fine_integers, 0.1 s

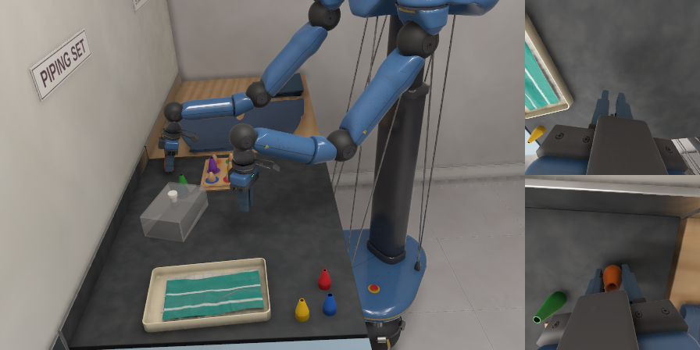R 692 -389 831, 25 -7 -97, -27 -96 0, 34. L 620 120 917, 5 -1 -100, -80 -59 -4, 16. Base. Camera 1080 1098 1692, -40 -75 -53, -86 51 -6
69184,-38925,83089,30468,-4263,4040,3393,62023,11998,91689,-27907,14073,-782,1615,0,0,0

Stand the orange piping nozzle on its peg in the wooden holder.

67374,-38166,86012,30591,-3718,4031,2910,61994,12012,91708,-27907,14072,-790,1615,-1,9,2
